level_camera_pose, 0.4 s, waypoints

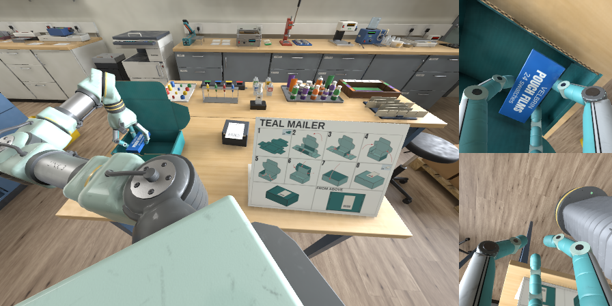R 496 352 -83, 2 100 0, -96 1 27, 30, tips 0 -23 147, 20 12 147, -20 12 147. L -405 434 495, 0 100 0, -53 0 -85, 59, tips 0 36 146, 38 -21 147, -30 -15 145. Base. Head 60 46. Camera 512, 0 72 70, 100 0 0
R624588229502600500404501527030t500500500i500500500m500500500 L399608374500600500447500415059t500500500i500500500m500500500 B500500500 E500500

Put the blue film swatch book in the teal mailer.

L399623374500600500448500415045t500498499i494504499m504500499
